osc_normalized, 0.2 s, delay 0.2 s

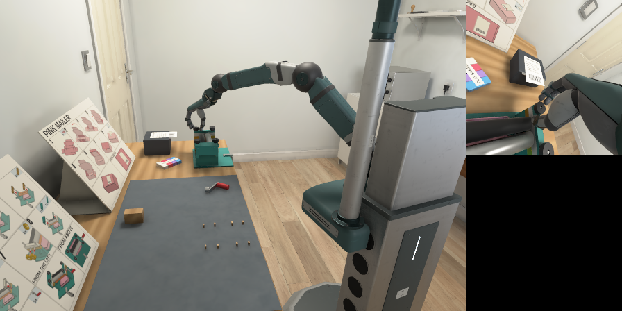R 635 428 117, 7 0 -100, 77 63 5, 34, tips 15 22 124, 23 71 125, 6 72 125. Base. Camera -608 740 527, 86 -34 -39, -36 -93 1

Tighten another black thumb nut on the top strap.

[-0.004, 0.001, -0.003, -0.105, -0.077, 0.174, 0.29, 0.000, 0.000, 0.000, 0.000, 0.000, 0.000, 0.000, 0.000, 0.000, 0.000, 0.000, 0.000]
